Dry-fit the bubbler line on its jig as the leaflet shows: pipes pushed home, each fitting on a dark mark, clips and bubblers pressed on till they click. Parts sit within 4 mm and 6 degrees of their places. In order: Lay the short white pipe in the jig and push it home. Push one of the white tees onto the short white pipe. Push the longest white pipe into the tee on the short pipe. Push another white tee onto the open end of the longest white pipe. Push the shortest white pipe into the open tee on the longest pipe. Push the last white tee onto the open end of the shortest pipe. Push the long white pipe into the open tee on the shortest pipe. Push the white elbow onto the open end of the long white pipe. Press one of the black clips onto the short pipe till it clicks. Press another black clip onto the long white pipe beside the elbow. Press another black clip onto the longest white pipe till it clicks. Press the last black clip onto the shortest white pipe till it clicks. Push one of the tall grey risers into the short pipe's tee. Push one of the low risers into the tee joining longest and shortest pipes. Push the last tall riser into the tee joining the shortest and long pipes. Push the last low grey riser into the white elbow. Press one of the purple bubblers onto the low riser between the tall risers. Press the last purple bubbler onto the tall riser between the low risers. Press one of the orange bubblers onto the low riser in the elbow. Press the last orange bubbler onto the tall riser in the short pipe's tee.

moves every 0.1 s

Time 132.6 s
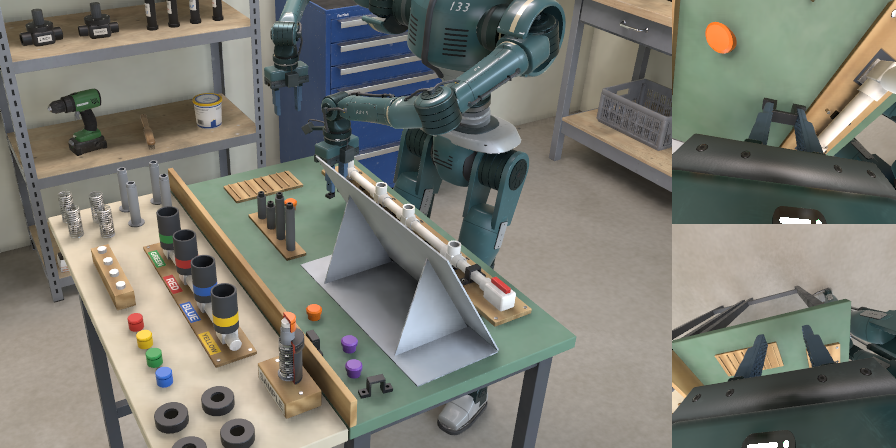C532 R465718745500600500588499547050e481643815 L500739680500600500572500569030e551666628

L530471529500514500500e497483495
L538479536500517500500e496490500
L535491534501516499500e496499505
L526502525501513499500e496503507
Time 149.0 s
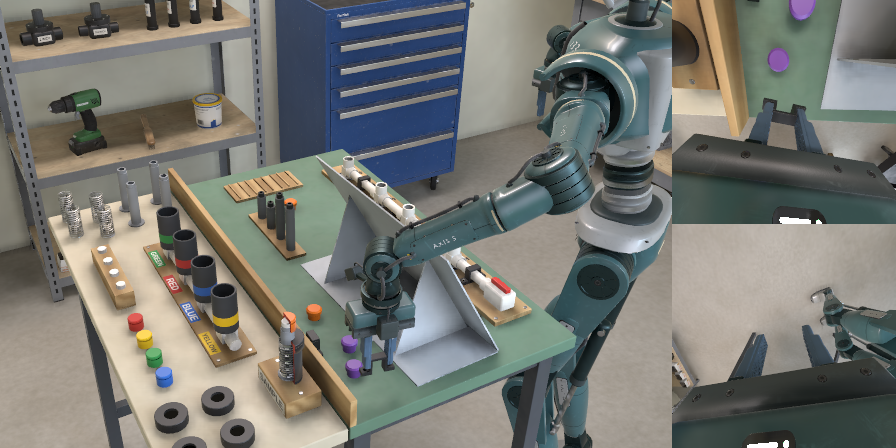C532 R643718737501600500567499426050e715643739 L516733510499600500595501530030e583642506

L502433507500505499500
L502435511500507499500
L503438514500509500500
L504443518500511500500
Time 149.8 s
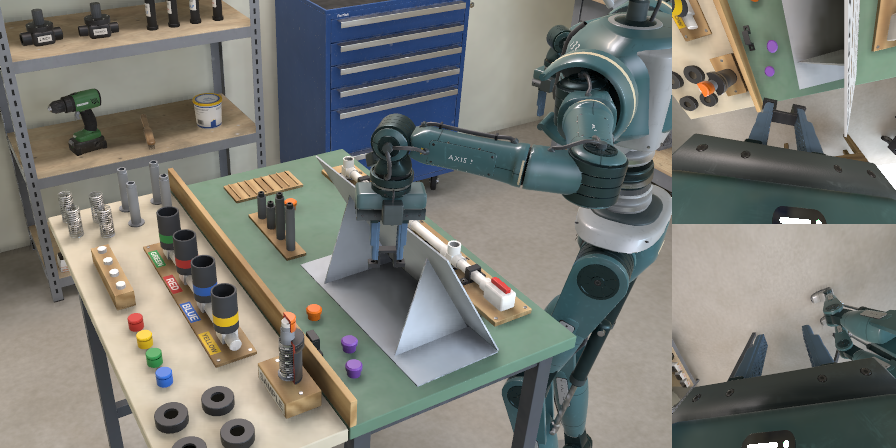C532 R643718737501600500567499426050e715643739 L519686524499600500600501500030e592638503

L507470536500522499500e490505502
L507478537500523500500
L508484538501524500500
L509490544501528499500
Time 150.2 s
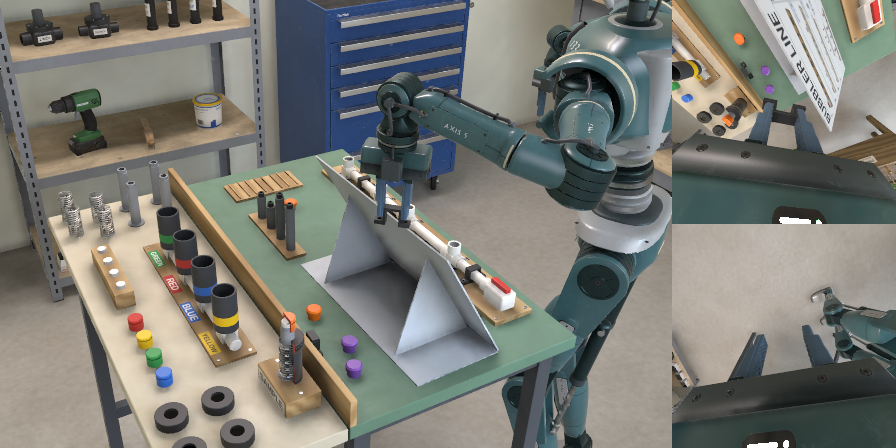C532 R643718737501600500567500426050e715643739 L522676537499600500596501472030e587639505

L511493551500533499500
L512498555500536500500
L514504556500537500500
L514510555500537499500
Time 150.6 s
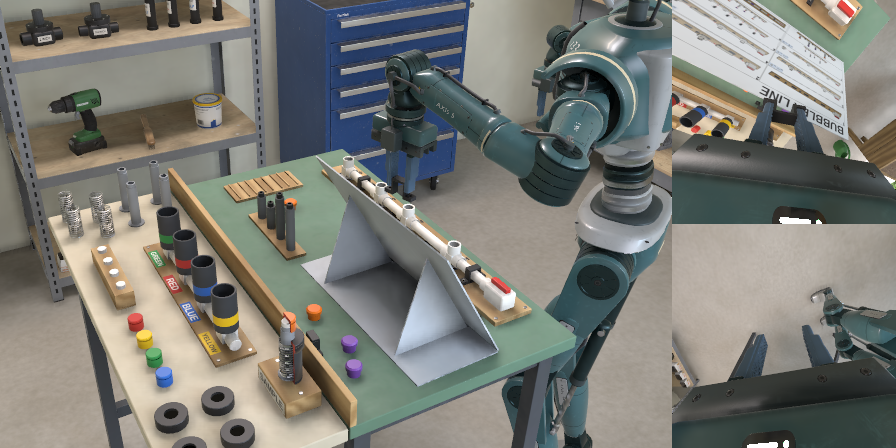C532 R643718738501600500567499426050e715643739 L528675561500600500567500426030e577639508

L514515554500537499500
L515520553501537500500
L516525551501537500500
L516532550500537500500
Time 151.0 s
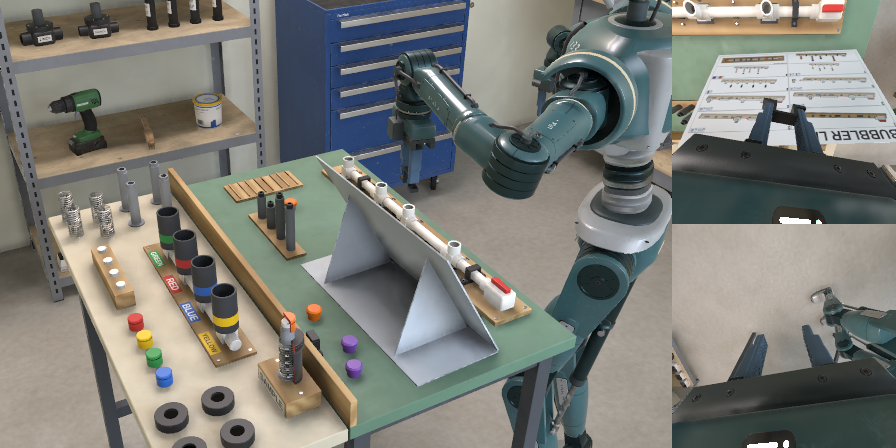C532 R643718737501600500567499426050e715643739 L534683583500600500518500402030e564641516

L516537549500536500500
L517542548500536500500e466512531
L518546547501537500500e468513535
L517549545501536500500
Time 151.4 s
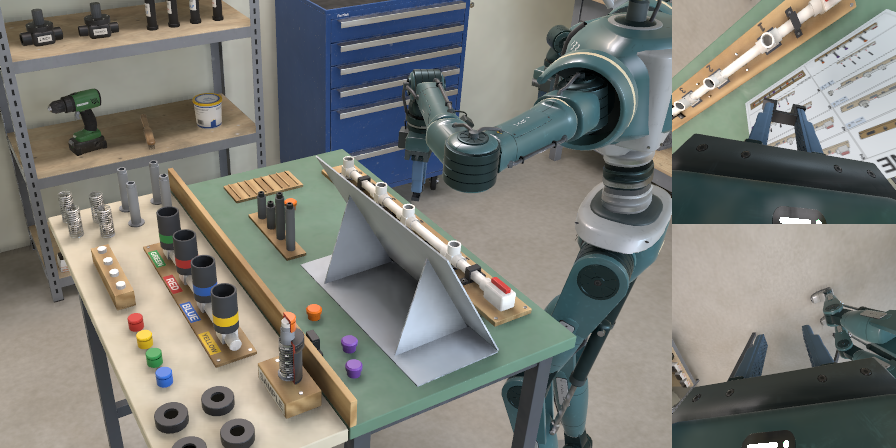C532 R643718737501600500567499426050e715643739 L542700603500600499465499406030e549646529

L517551544500534500500
L516552542500533500500
L515552540501532500500
L513551534501528500500
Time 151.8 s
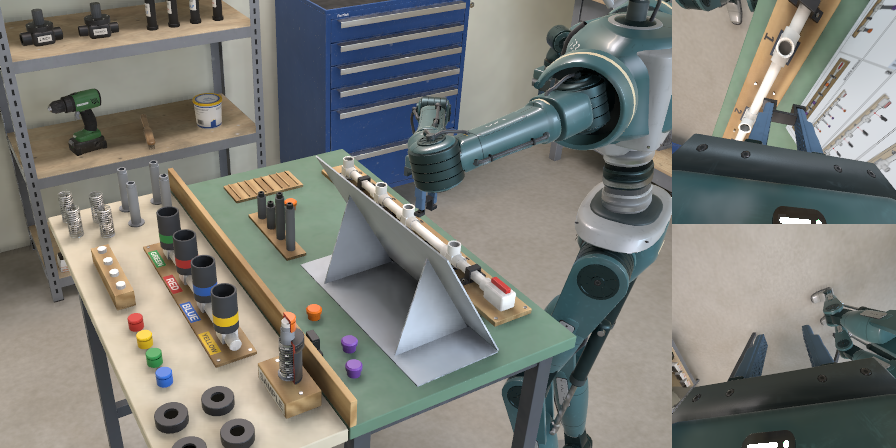C532 R643718738501600500567499426050e715643739 L548719619501600499429500429030e539657547

L511546528500522501500
L506535517500513501500
L502523508501506500500
L500512502501502500500
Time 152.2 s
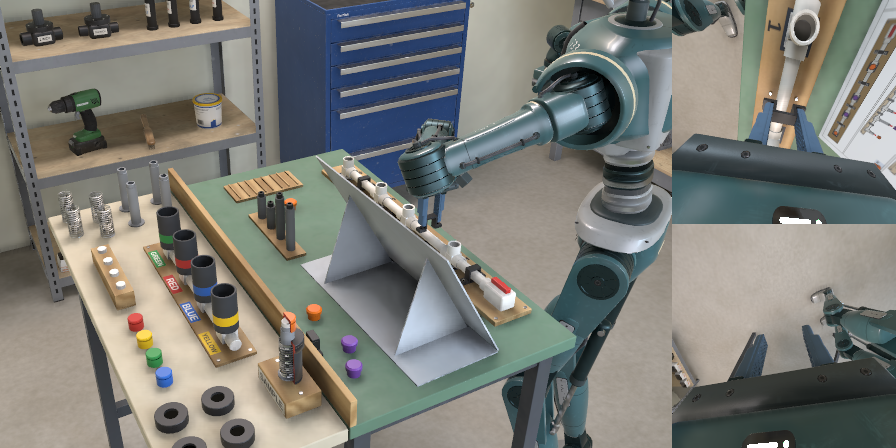C532 R643718738501600500567499426050e715643739 L552737629500600500412500452030e538665558

hold
hold
hold
hold
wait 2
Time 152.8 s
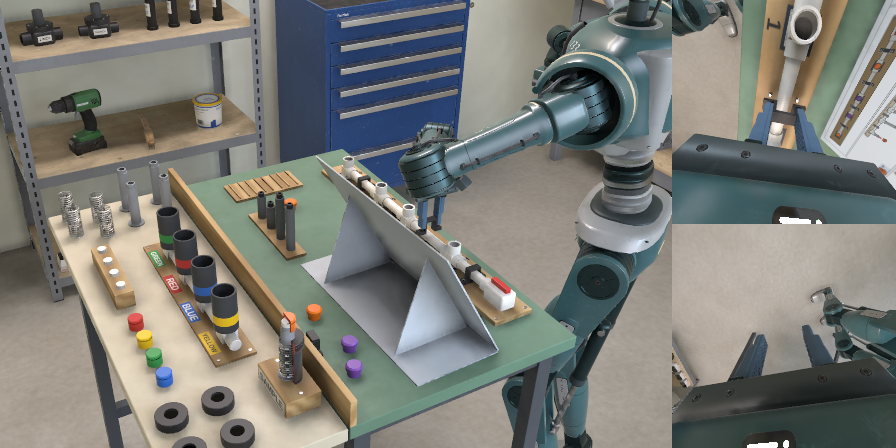C532 R643718737501600500567499426050e715643739 L552738629500600500412500453030e538665558

L501505498
L502511497500501501500
L502515497
L501516499
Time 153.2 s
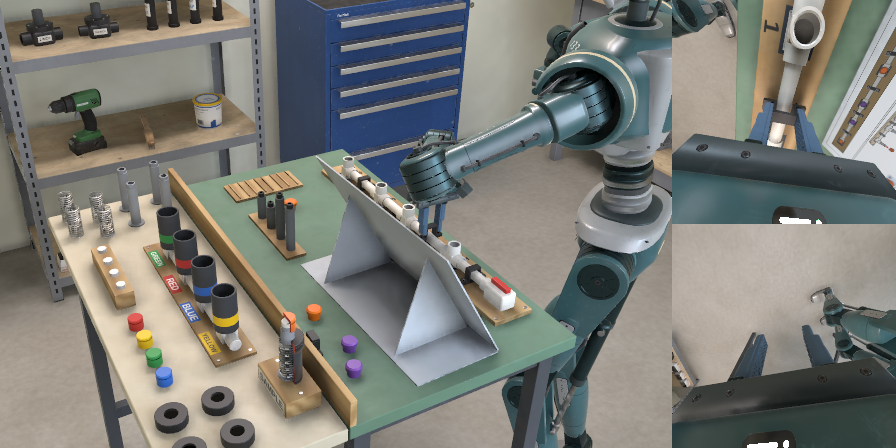C532 R643718737501600500567499426050e715643739 L553742628499600500412499453030e538667557

L500515500
L500513500
L500513499
L500511499
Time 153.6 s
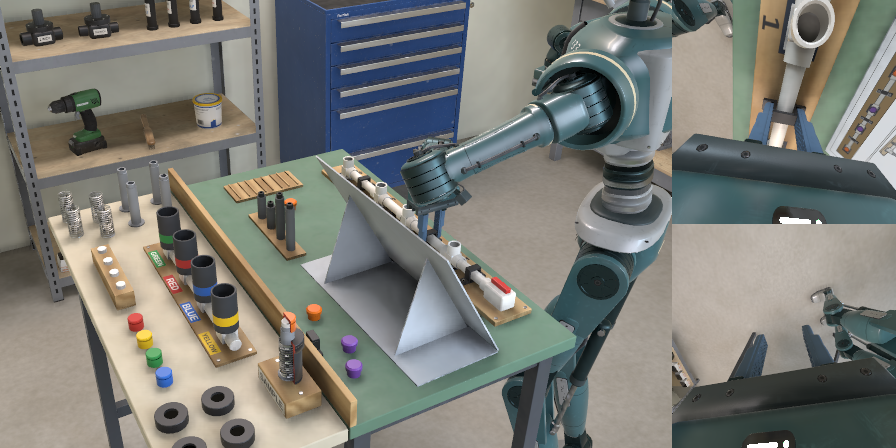C532 R643718737500600500567500426050e715643739 L553746629500600500412500453030e539669558

hold
hold
hold
hold
L500506499e499499501
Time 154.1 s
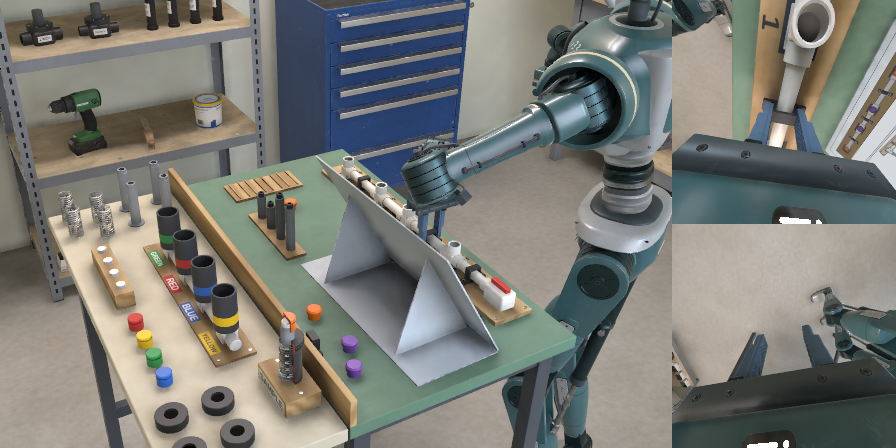C532 R643718737500600500567500426050e715643739 L553746629499600500412500453030e539669558

L500502499
L500500499
L500499499
L500498499
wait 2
L500499499
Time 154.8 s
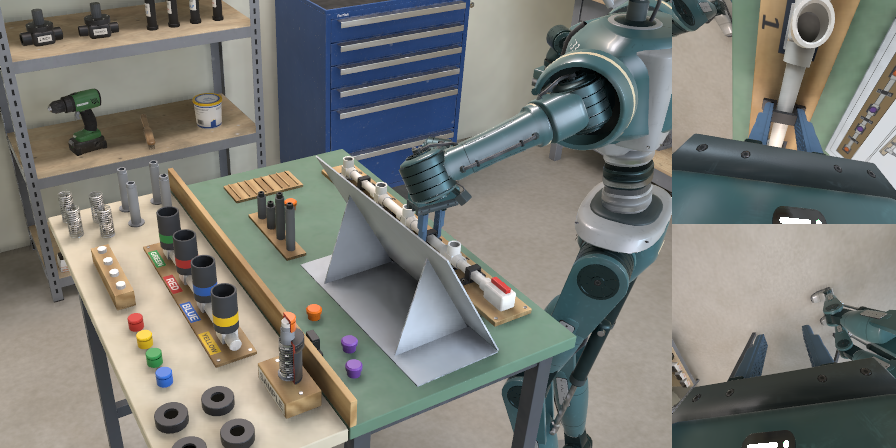C532 R643718738501600500567499426050e715643739 L553746629499600501412500453030e539668558

L500500499500500500516
hold
hold
hold
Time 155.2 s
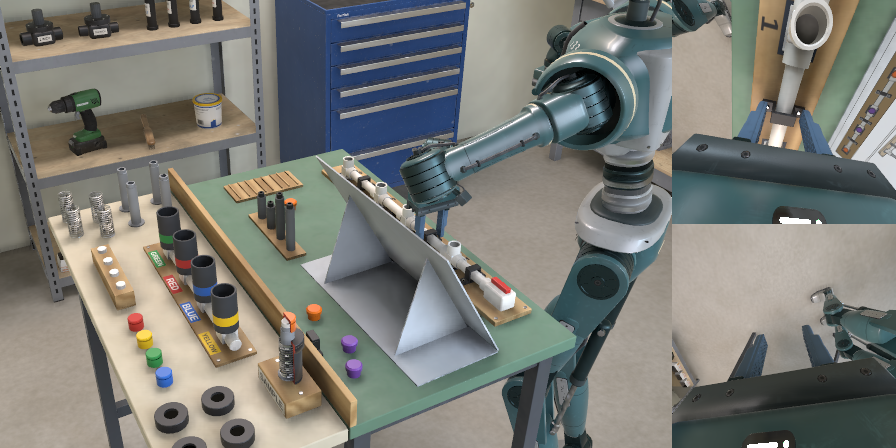C532 R643718737501600500567499426050e715643739 L553746628499600500412500453046e539668558

hold
hold
L500490500500499500500
L499479499500497500500
L494467493500488500500
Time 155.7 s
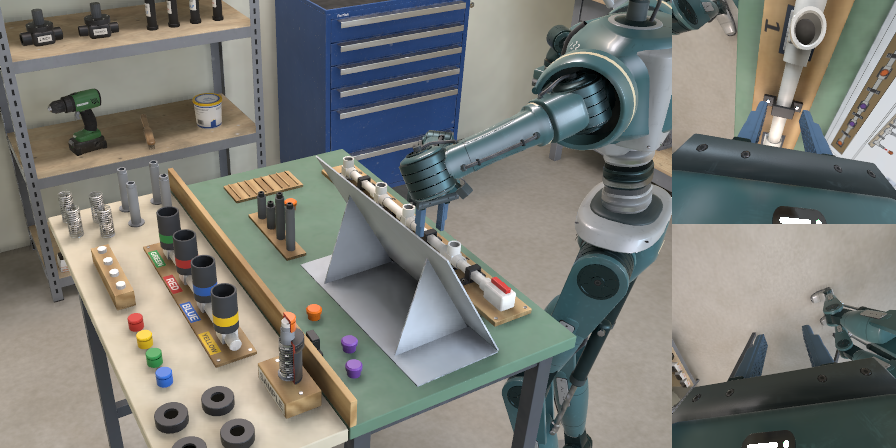C532 R643718737501600500567499426050e715643739 L553742628499600501412500452046e538666557

L489459485500478500500
L484452477500467500500
L480448472500459500500
L478447470500455500500
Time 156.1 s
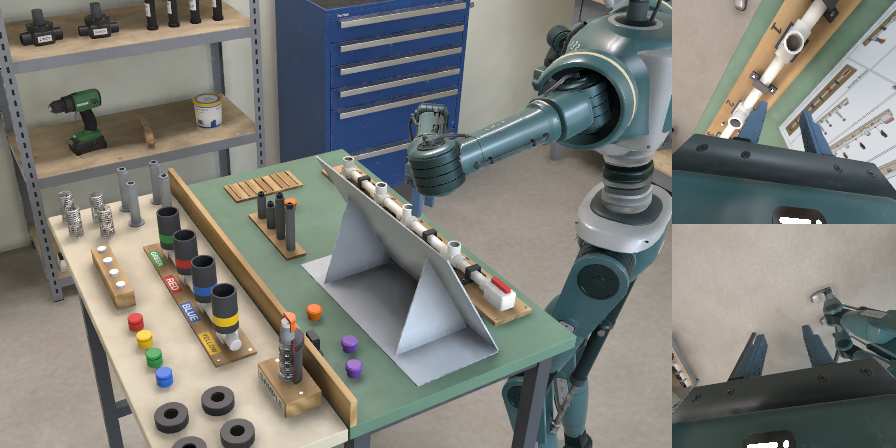C532 R643718737501600500567499426050e715643739 L547722620499600500441500419046e540657545

L478448470500454500500
L479451470500454499500
L479453470500455499500
L478455469500455500500
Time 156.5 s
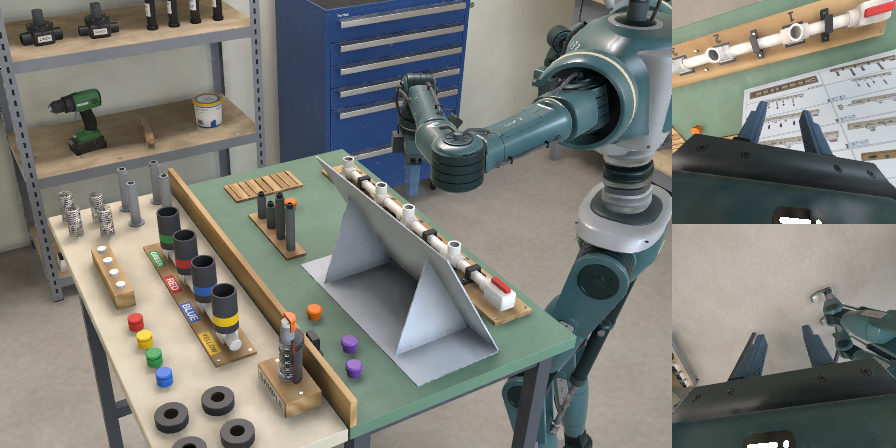C532 R643718737501600500567499426050e715643739 L536699606499600500512500401046e547648533

L478458469500454500500
L478463470500454500500
L478467470500455500500
L479472470500455500500
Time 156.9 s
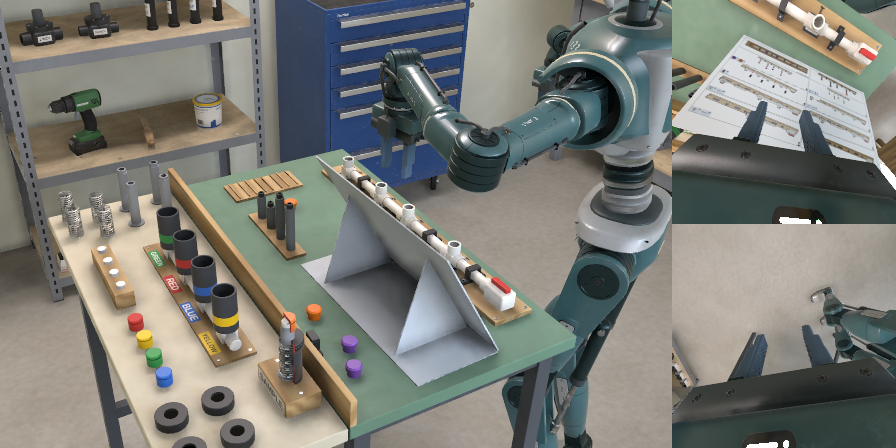C532 R643718737501600500567499426050e715643739 L527684593499600500570500429046e553643525

L479477471500456500500
L479482471500457500500
L479486471500457500500
L479491471500456500500
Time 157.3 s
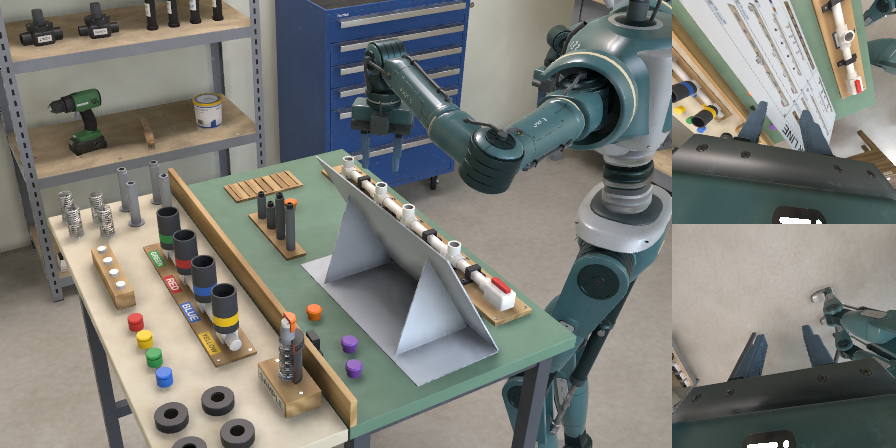C532 R643718737501600500567499426050e715643739 L518676581500600500599500485046e558641521

L479495471500456500500
L479499470500455500500
L479503470500455500500
L479509470500455500500
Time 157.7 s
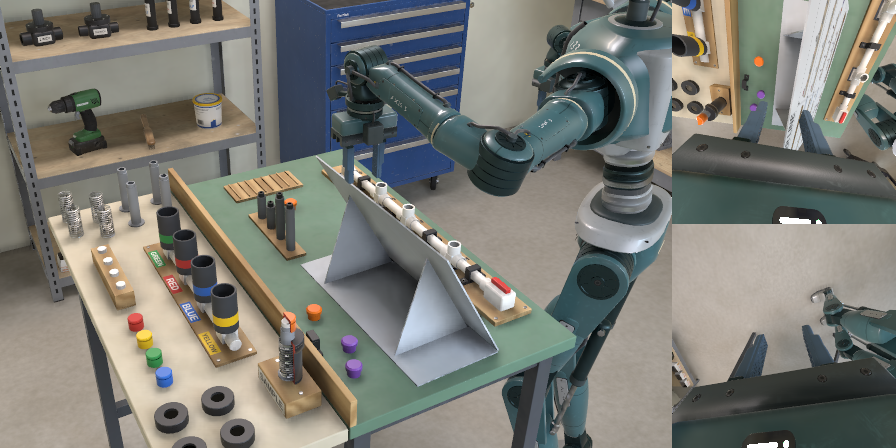C532 R643718737500600500567499426050e715643739 L509676568500600500587500549046e561641518

L478513470500455501500
L478518470500455501500
L479522471500456500500
L480527472500458500500
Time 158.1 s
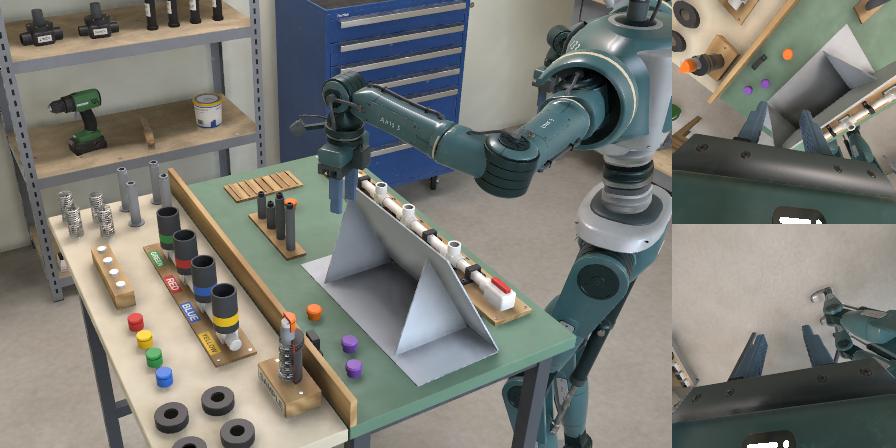C532 R643718737500600500567499426050e715643739 L500685556501600500540500592046e563641516

L480532473500459501500
L481538474499462501500
L483542477500465501500
L486545481500471500500
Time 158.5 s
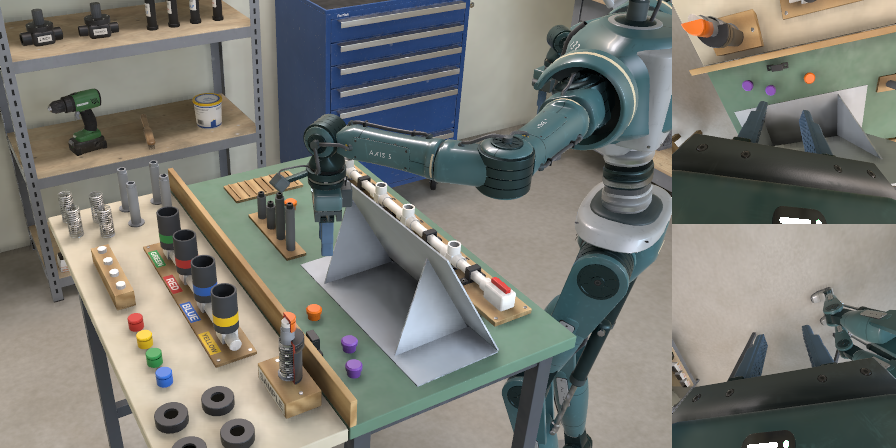C532 R643718737500600500567499426050e715643739 L493699547500600500493500600046e562642517

L488547484500476500500
L491550488500481501500
L493552490500485501500e490508507
L495554494500490501500e487509510
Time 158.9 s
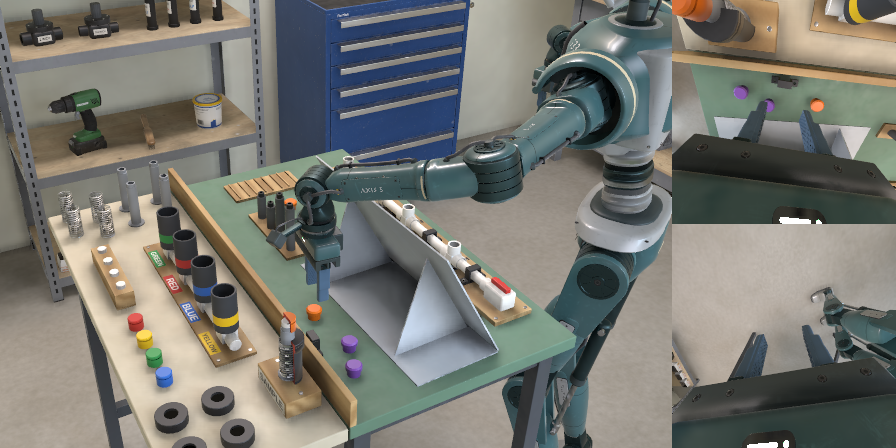C532 R643718737500600500567500426050e715643739 L489720541501600500463500593046e559646520

L495553496500493501500
L498542498
L500528499500499500500
L500513500
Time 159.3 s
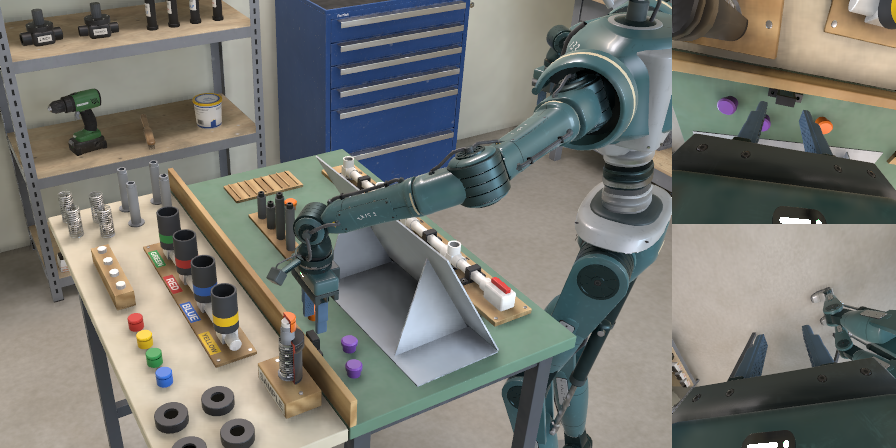C532 R643718737501600500567499426050e715643739 L488737540500600500457500590046e554650524

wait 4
L500500500
hold
hold
L499505500
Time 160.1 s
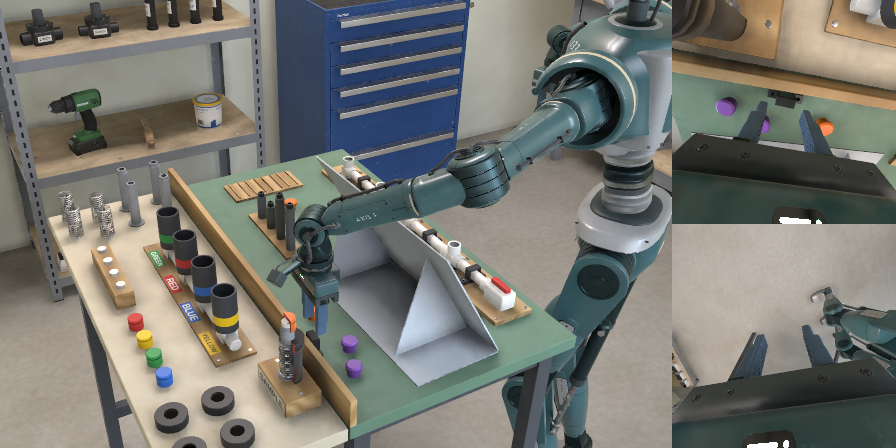C532 R643718737501600500567499426050e715643739 L488739540500600500457500590046e554651524

L497512500
L497520500
L498524500
L499519500
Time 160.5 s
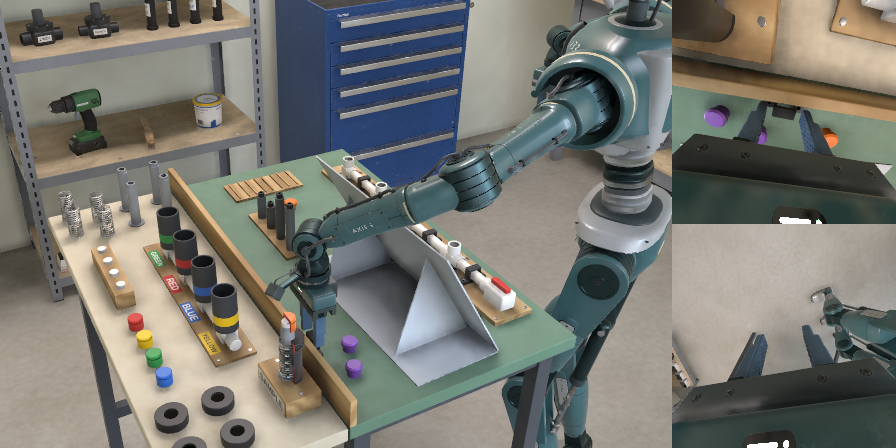C532 R643718737501600500567499426050e715643739 L487746540500600500457500590046e552654528

L500512500
L500506500
L500503500
hold
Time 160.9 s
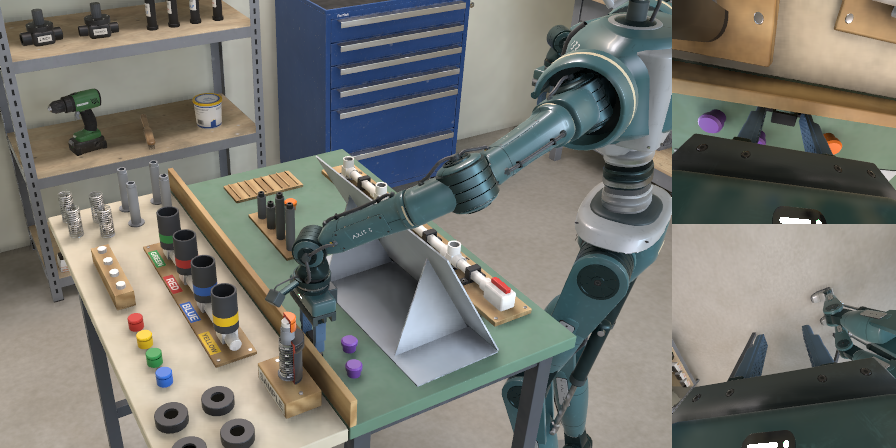C532 R643718737501600500567499426050e715643739 L487749539500600500457500590046e551656529

L500500500
L500500500499500500460
L500500500499500500460
L500500501500500500460
L500500500500500500463
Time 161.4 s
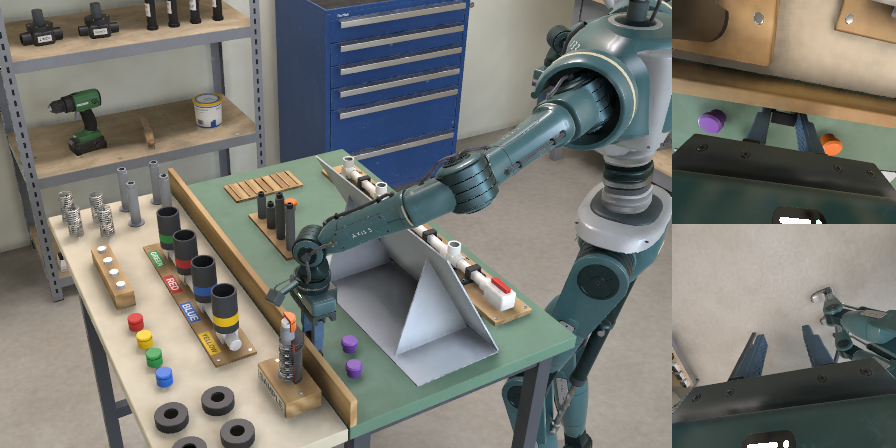C532 R643718737501600500567499426050e715643739 L487749540500600499457501590030e551656529

hold
hold
hold
hold
L500489500
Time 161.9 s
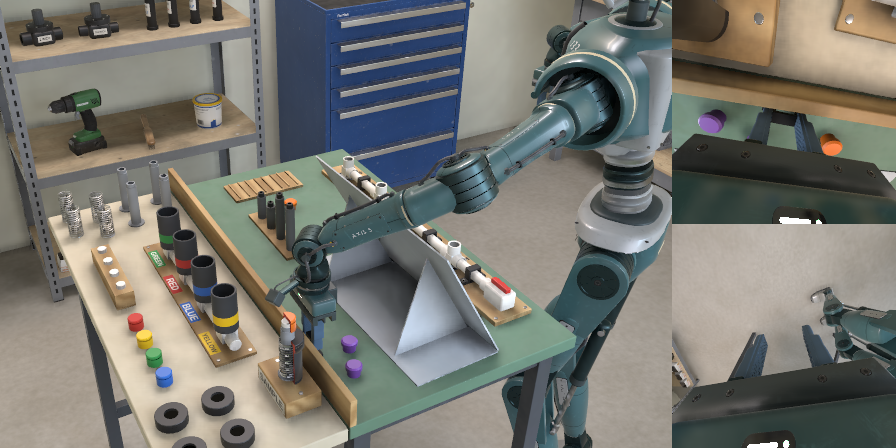C532 R643718737501600500567499426050e715643739 L487749540500600499457501590030e551656529

L500475501
L500455501500501500500
L501441503501502500500
L502435505501504500500
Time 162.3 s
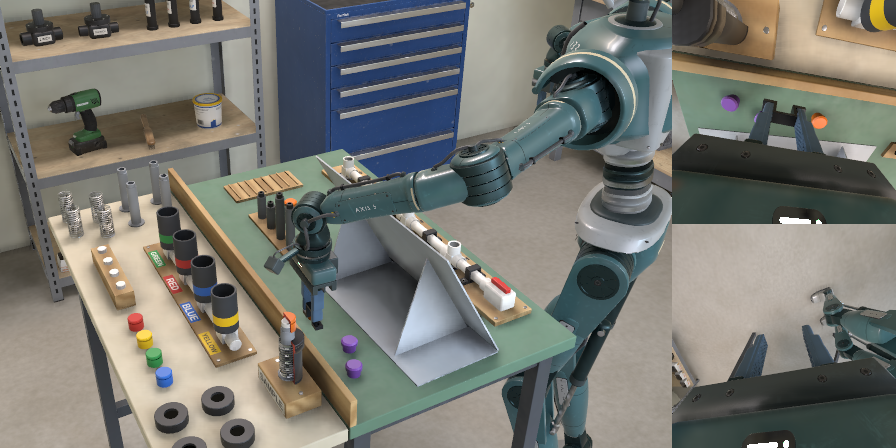C532 R643718737501600500567499426050e715643739 L487732540499600500459500591030e555649523

L503436509500505499500
L504439512500507499500
L505441516500510499500
L507445521500513500500
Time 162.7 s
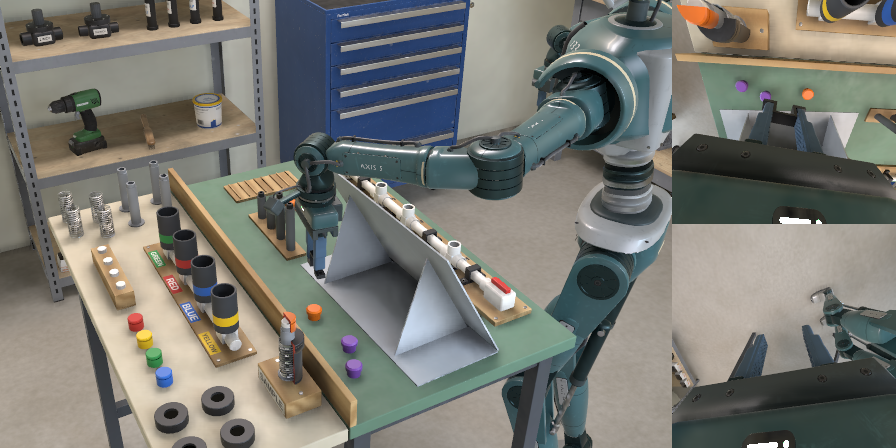C532 R643718737501600500567499426050e715643739 L489703546499600500471500596030e559644519

L508448525500516500500
L509454529500518499500
L509460532500520499500
L509467534500521499500
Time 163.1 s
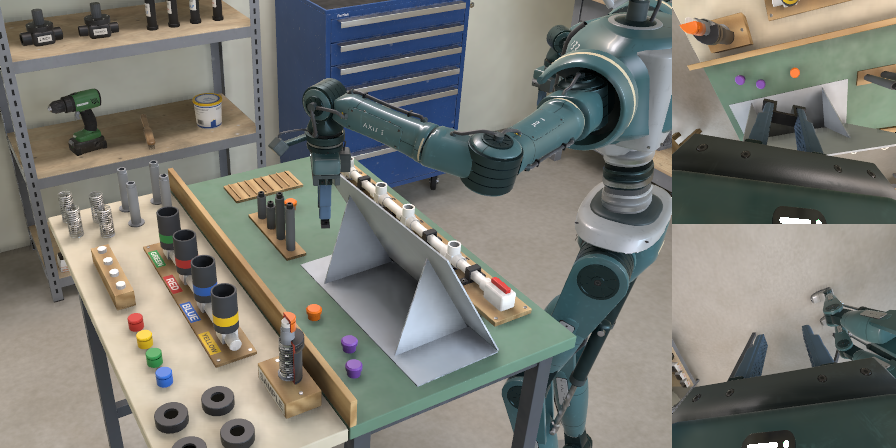C532 R643718737501600500567499426050e715643739 L493685558499600500497500600030e558642520

Re500500501 L510473536500523500500e489495510
L512477541500526500500e487495513
L513480546500528500500e485497516
L515485549500529499500e484497519
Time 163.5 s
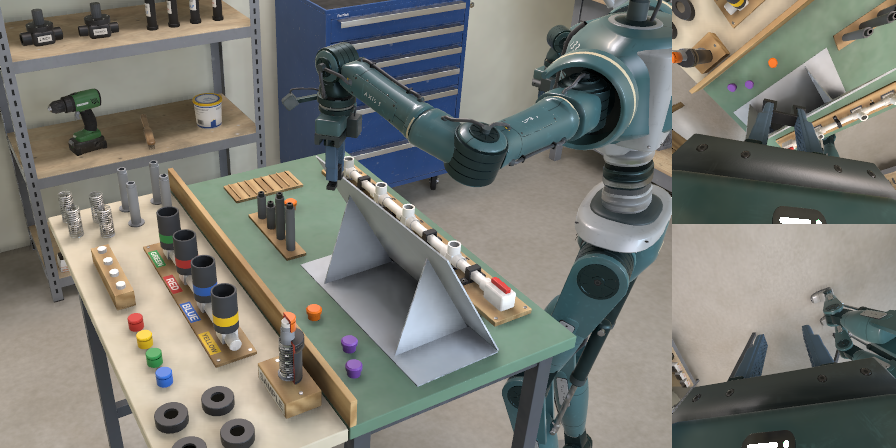C532 R643718737501600500567499426050e715643739 L498675576499600500535501594030e552641526

L515490550500529499500
L516495551501527500500
L517500551501525500500
L518506551500522500500
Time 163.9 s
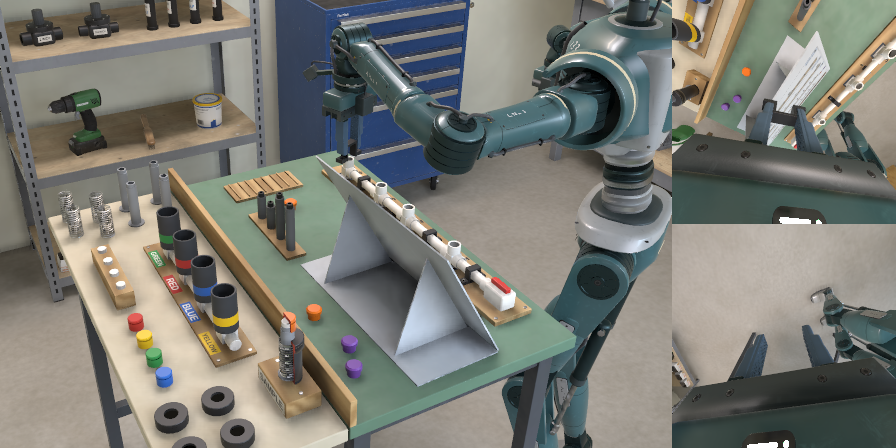C532 R643718737501600500567499426050e715644739 L505674597499600500568500574030e545640535

L519512552500520500500
L519518551500518500500
L520524550500515499500e485505529
L520530548501511500500
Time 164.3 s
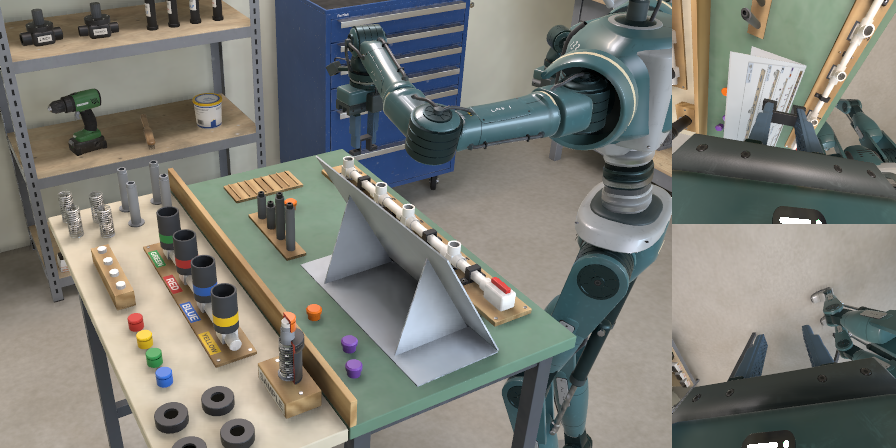C532 R643718737501600500567499426050e715644739 L513682618500600500583500555030e538642547

L521536548501509500500
L522542547500506500500
L521546546500503500500
L521549544
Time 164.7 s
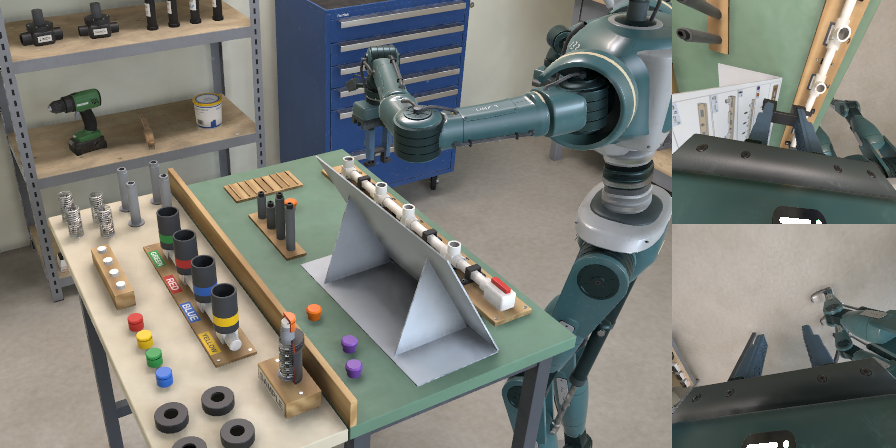C532 R643718737501600500567499426050e715644739 L521698636500600500587500549030e533649562

L521551543501501500500
L521553542e499522539
L520554540
L517552536
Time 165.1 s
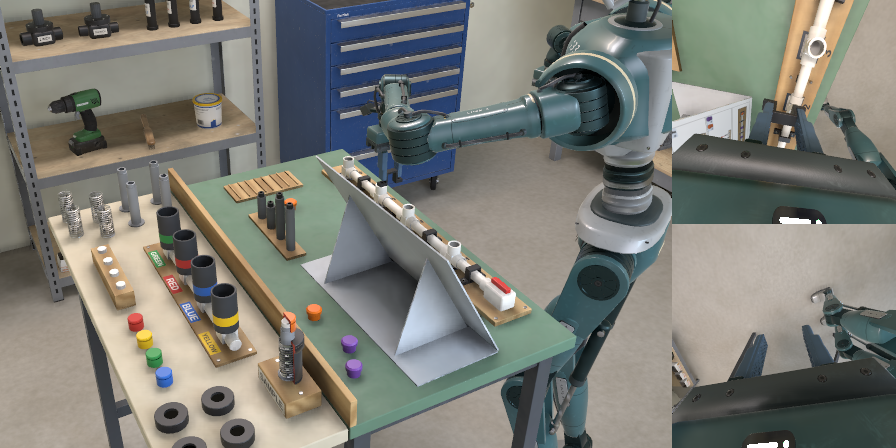C532 R643718738500600500567500426050e715644739 L531722655500600500588500548030e533659578

L514549530
L508537519
L504525509
L501512502
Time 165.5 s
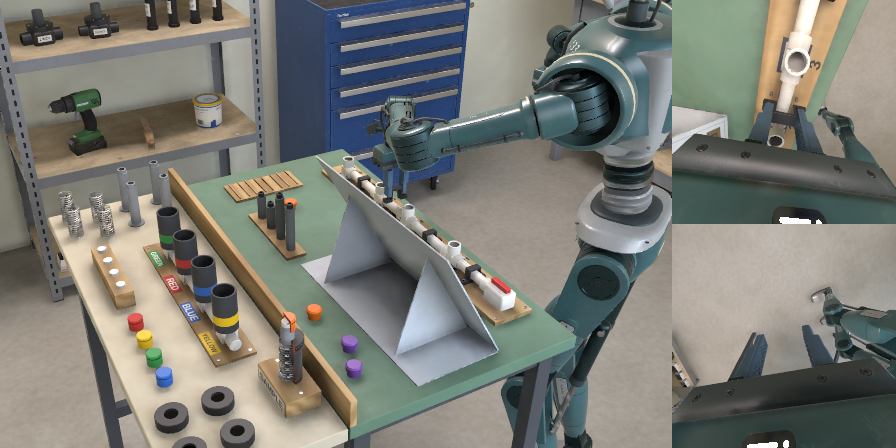C532 R643718737500600500567500426050e715644739 L535736662500600500588500548030e536668588

L500504500500501500500
L499500500
hold
hold
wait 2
